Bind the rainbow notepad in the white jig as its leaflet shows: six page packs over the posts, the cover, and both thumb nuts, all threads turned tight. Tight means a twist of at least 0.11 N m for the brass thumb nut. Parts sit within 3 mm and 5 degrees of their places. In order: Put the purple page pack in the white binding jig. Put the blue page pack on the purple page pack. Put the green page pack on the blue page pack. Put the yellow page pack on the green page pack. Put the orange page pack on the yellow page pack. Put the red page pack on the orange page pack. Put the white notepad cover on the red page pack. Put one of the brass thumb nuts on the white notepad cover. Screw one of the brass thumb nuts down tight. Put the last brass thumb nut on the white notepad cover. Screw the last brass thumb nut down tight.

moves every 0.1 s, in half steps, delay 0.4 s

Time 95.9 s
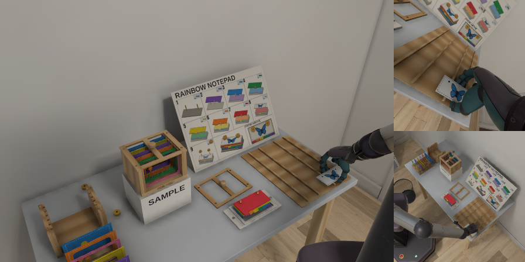C535 R618698465500600500445500584048t515515624i524578625m506578625r490540565l479539558e641578389

R500460498t500505499r499501499
R500464498
hold
hold
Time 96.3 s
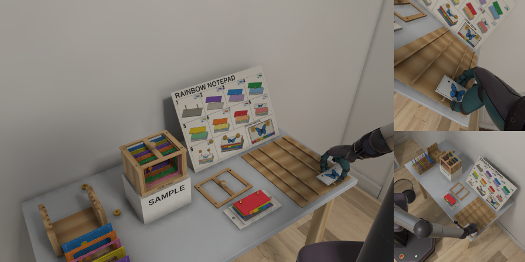C535 R618697465500600500445500584047t515516625i524577625m506578626r491540562l479540556e641577388

hold
hold
R494480497
R483464492
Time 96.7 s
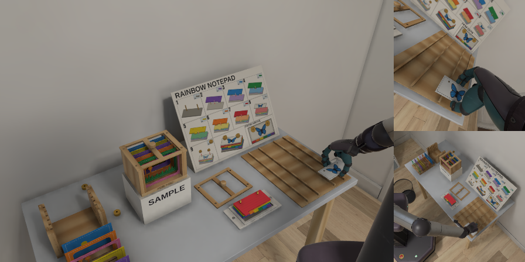C535 R618691465500600500445500584047t515515624i524577625m506577625r490541561l478540555e639572387

R459454481
R433456468
R405466456
R388476448500502500500
R377488441
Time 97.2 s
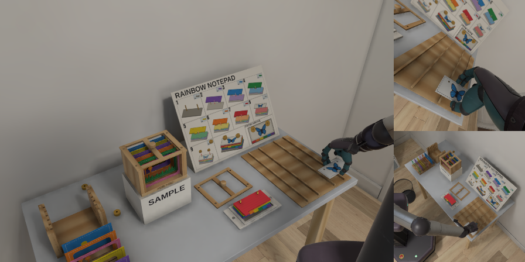C535 R617688465500600500445500584047t515515624i524577625m506577625r490541561l478540555e638570386

R373494440
R373498440
R373500440498502500500
R373500440t501505500e482510518
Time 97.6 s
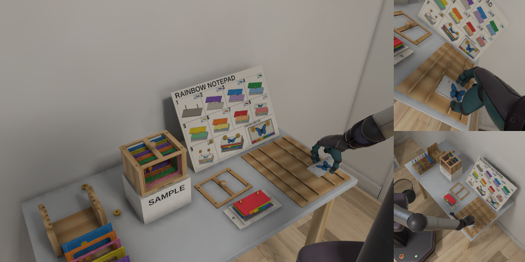C535 R603682459500600500446500584047t515515624i524577625m506577625r490541561l478540555e635562384

R373500440e481518525
R373500438500502502500e476524531
R377502439e465526537
R386506446e461528539
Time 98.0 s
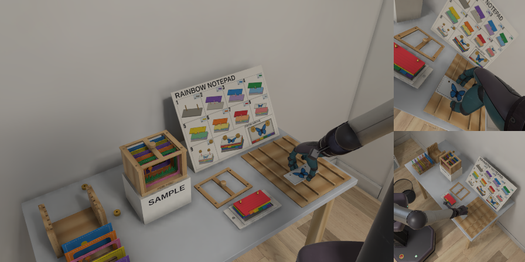C535 R581682449500600500446500584047t515515624i524577625m506577625r490541561l478540555e632560385

R403514452e461536541
R425520464500502500500e469540538
R446526473
R468526484
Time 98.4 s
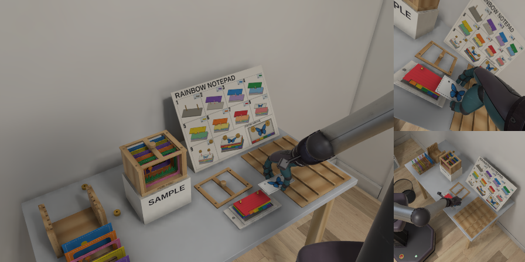C535 R557682438499600500448500585047t516515624i524577625m506577625r490541561l478540555e626565391

R485524490
hold
hold
hold
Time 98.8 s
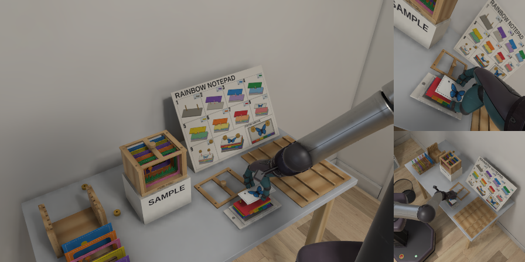C535 R545685432499600499448500586047t516515624i524577625m506577625r490541561l478540555e622570396

R502500500
hold
hold
hold
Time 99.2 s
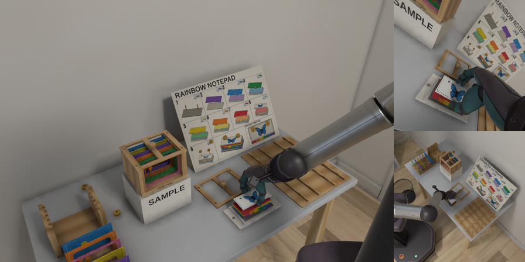C535 R543689431499600499448500586047t516515624i524577625m506577625r490541561l478540555e621574398

R502502498
R502504498500498500500
R502508498
R502506498
R499506496
R499504494
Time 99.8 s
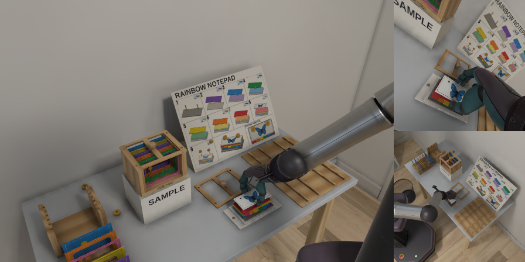C535 R543689431499600499448500586047t516515624i524577625m506577625r490541561l478540555e621574399

R503504496
R506502499
R504502503
R501502504
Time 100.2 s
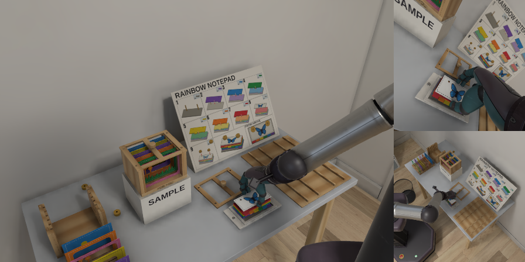C535 R543690431499600499448500585047t516515624i524577625m506577625r490541561l478540555e621575399

R496502503
R494502499
R497500496
R501500496
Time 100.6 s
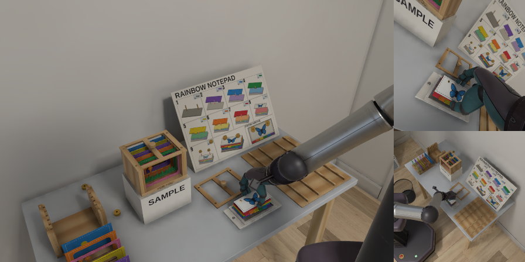C535 R543691431499600499448500585047t516515625i524577625m506577625r490541561l478540555e622576399

hold
hold
R504498497
hold
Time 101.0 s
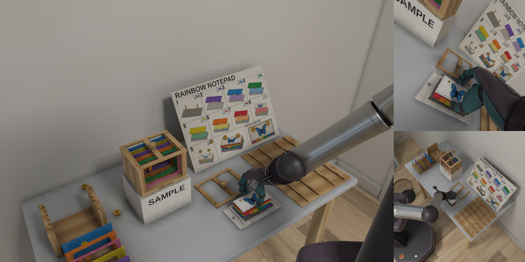C535 R543692431499600499448500585047t515515625i524577625m506577625r490541561l478540555e621577400

R502498498
hold
hold
R501500496
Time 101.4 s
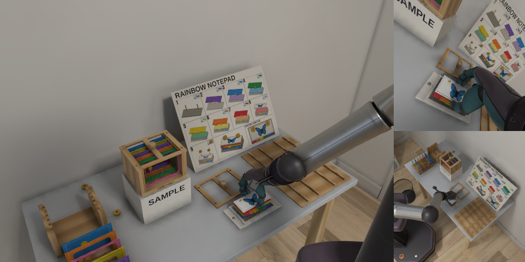C535 R543692431499600499448500585047t516515625i524577625m506577625r490541561l478540555e621577399

R502502498
R502502502
R502504502
R499502496
R499502492
R502502498
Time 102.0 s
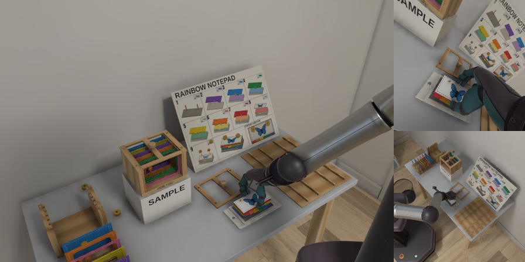C535 R543692431499600499448500585047t516515625i524577625m506577625r490541561l478540555e621577399

hold
hold
R502500498
Re506506499
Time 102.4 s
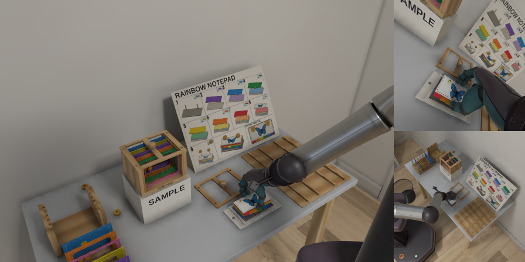C535 R543693431499600499448500585047t516515625i524577625m506577625r490541561l478540555e621578400

hold
hold
hold
Rt501504499i499498500m500499500
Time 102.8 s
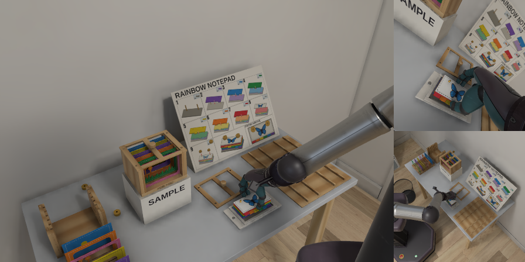C535 R543693431499600499448500585047t516515625i524577625m506577625r490541561l478540555e621578400

Rt500501500i500499500
Rt500499500i500501500m500501500
Rt500497500i500503500m500503500
Rt500496500i500505500m500505500
Rt500496500
Rt500498500r500500502l500500502
Rr500499503l500499503
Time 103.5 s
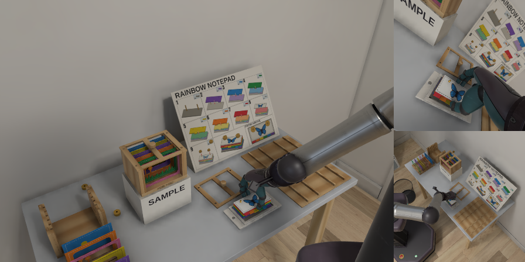C535 R543693431499600499448500585049t516514624i524578625m506578625r490541561l478540555e622578400

R500496498l501499503
R500480498r500500502l501499502
R500460498t499500500r500500502
R497434496l500500501
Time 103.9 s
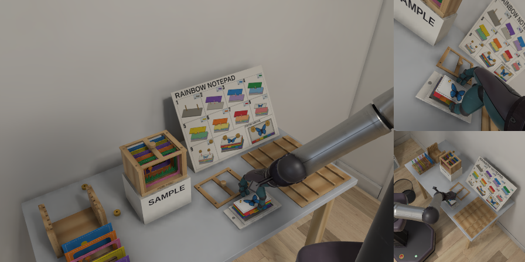C535 R543693431499600499448500585057t516511624i524582625m506582625r490541561l478540555e622578400

R493416491l500500501e481414466
R475404477
R457404461502498498500
R432422440503496496500
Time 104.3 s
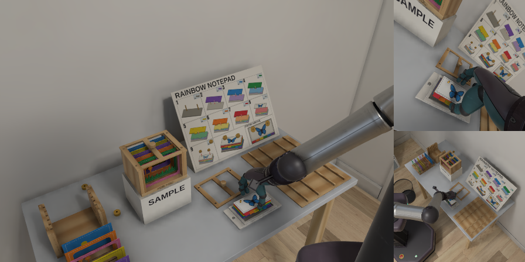C535 R543689431499600499448500585057t515511624i524582625m506582625r490540565l479539559e621572398

R416444426503494494500
R404470418503492494500e416478505
R400486416505492491500e409498516
R398496413505492491500e402512523
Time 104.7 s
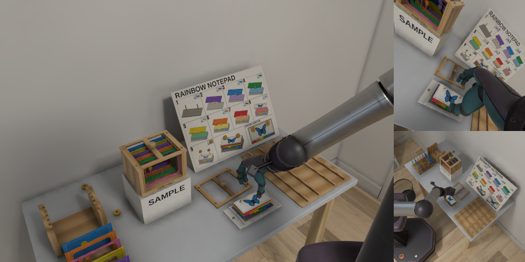C535 R538674427500600500447500585057t515511624i524582625m506582625r490540566l478539559e613556391

R398498413505492491500
R398498413505492493500
R400498414505492493500
R409498421505492493500
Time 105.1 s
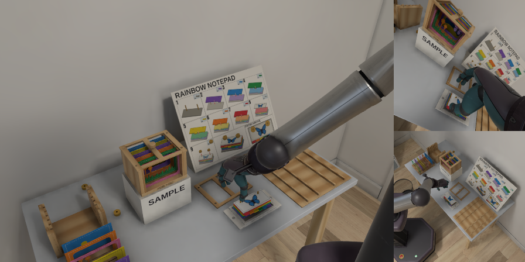C535 R524668415503600502444500583057t515511624i524582625m506582625r490540566l478539559e602554392

R420498430505494495500e409520498
R436498444504496497500e427520497
R452498454502496498500e443518497
R466498468
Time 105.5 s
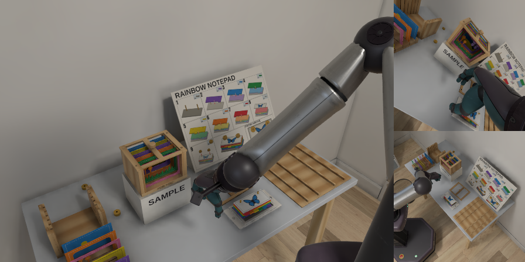C535 R504668399508599506440500580057t515511624i524582625m506582625r490540566l478539559e579556394

R477500477
R486498488502500500500
R495498493
hold
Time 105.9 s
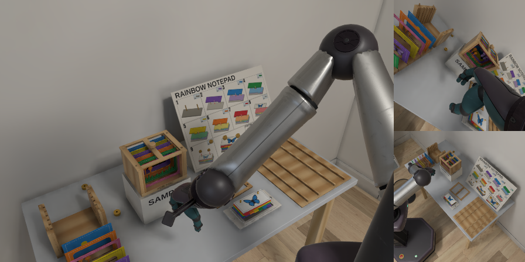C535 R494668391510599508438500578057t515511624i524582625m506582625r490540566l478539559e570559394

hold
hold
hold
B500503500
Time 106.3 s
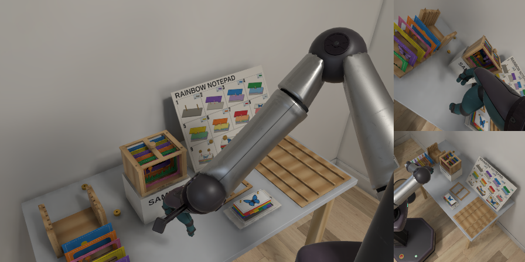C535 R491668388511599509437500578057t515511624i524582625m506582625r490540566l478539559e566560393

B501512500
B502525500
B504538500
B505548500
B505555500
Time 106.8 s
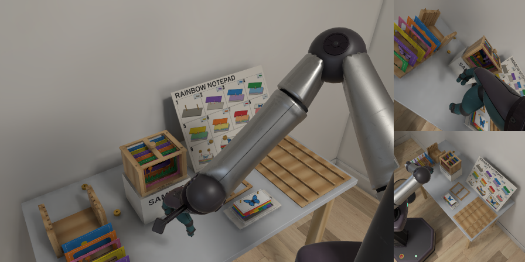C535 R490668388511599509437500578057t515511624i524582625m506582625r490540566l478539559e565560393

B505557499
B505556499
B505551500
B504544500
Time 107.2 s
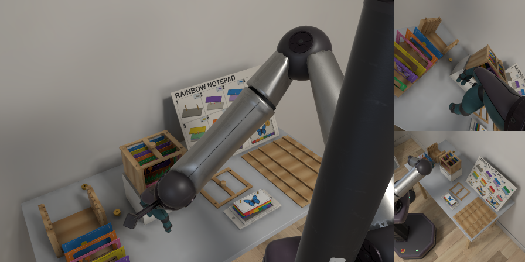C535 R470668392511599509437500578057t515511624i524582625m506582625r490540566l478539559e545560397

B503533500
B502521500
hold
hold
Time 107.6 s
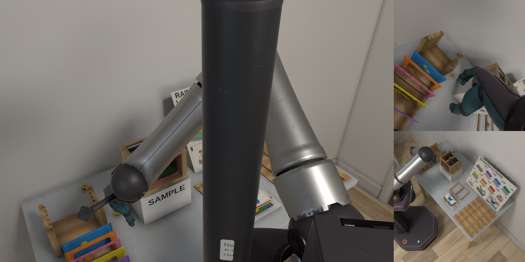C535 R448668397511599509438500578057t515511624i524582625m506582625r490540566l478539559e524560402

hold
hold
hold
hold
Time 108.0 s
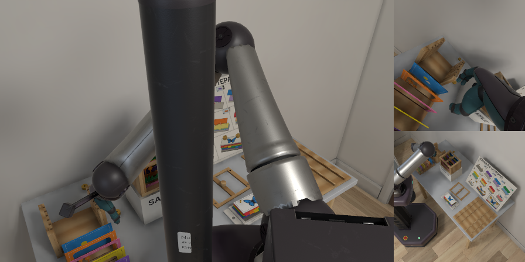C535 R443668398511599509438500578057t515511624i524582625m506582625r490540566l478539559e518559403

hold
R502498500t500501500i500499500m500499500
R498498512t500507500i500493500m500493500
R493498527t501511499i500495500m500495499r500500499l500500499
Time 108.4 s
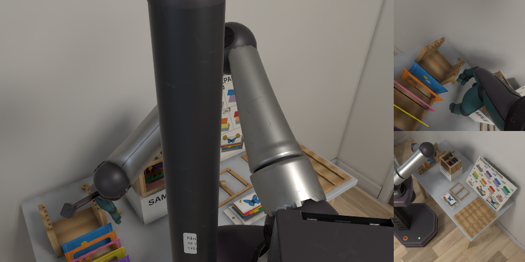C535 R443668398511599509438500578057t515511624i524582625m506582625r490540566l478539559e518560403

R490498546t500504500i500496500m500496500r500500501l501500500
R484500561t500504500i500495500m500496500
R480504575t500502500r500500501
R475510586t500503500m500496500
R474516582t501512498i499494499m500494499r500500499l500500499e501534520
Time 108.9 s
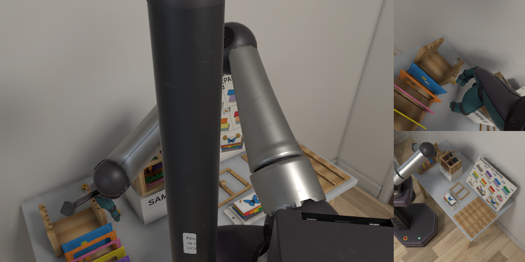C535 R442668401511599509438500578044t515518624i524577625m506577625r490540565l478539559e519560403

R475520572t500501500i500499500m500499500r500501500l500501500
R483524553t500510498i499494499m500495499r500500499l500500499
R487526536t499495501i500502501m500502501r500500501l500500501
R492524519
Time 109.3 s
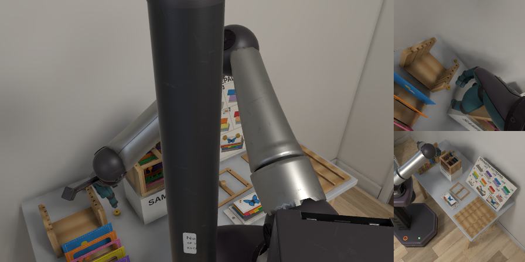C535 R438669414511599509438500578037t515521624i524572625m506573625r490540566l479539559e520563406

R497520508
hold
hold
hold
